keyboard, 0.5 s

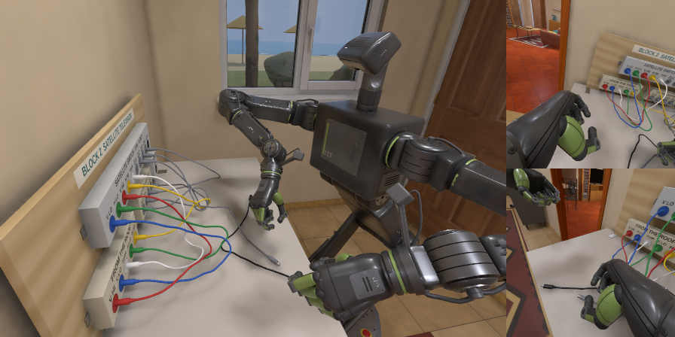R 80 464 562, 37 87 -34, -69 1 -72, 10, tips 17 29 106, 18 65 108, 6 44 74, -10 40 66, -21 39 59. L 99 362 319, -42 64 64, 84 0 55, 10, tips 17 -29 106, 17 -65 108, 6 -44 74, -10 -40 66, -22 -39 60. Base. Camera 574, 1 45 89, 100 -3 0

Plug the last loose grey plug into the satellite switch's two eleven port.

R> d3 f58 w1 L> d1
